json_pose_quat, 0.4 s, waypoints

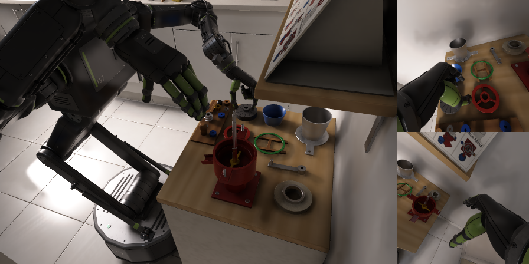R 467 -240 393, 0 0 -100, 100 0 0, 96, tips 15 -12 123, 21 106 124, 4 106 125, -13 107 122, -28 104 102. L 503 151 97, 8 -36 -93, -97 -24 0, 26, tips 15 -18 124, 15 -74 125, 6 -44 74, -10 -41 66, -21 -39 59. Base. Camera 687 -588 686, -34 66 -68, 92 37 -10
{"right": {"position": [0.467, -0.240, 0.393], "rotation": [0.001, -0.707, -0.707, 0.000], "gripper": 0.096, "thumb": [0.015, -0.012, 0.123], "index": [0.021, 0.106, 0.124], "middle": [0.004, 0.106, 0.125], "ring": [-0.013, 0.107, 0.122], "little": [-0.028, 0.104, 0.102]}, "left": {"position": [0.503, 0.151, 0.097], "rotation": [0.117, 0.774, -0.605, 0.146], "gripper": 0.026, "thumb": [0.015, -0.018, 0.124], "index": [0.015, -0.074, 0.125], "middle": [0.006, -0.044, 0.074], "ring": [-0.010, -0.041, 0.066], "little": [-0.021, -0.039, 0.059]}, "base": [0.000, 0.000, 0.000]}

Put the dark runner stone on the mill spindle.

{"right": {"position": [0.467, -0.240, 0.394]}, "left": {"position": [0.490, 0.227, 0.064], "rotation": [0.121, 0.756, -0.627, 0.143], "gripper": 0.024, "thumb": [0.015, -0.020, 0.125], "middle": [0.006, -0.044, 0.075], "ring": [-0.010, -0.041, 0.067], "little": [-0.021, -0.039, 0.060]}}
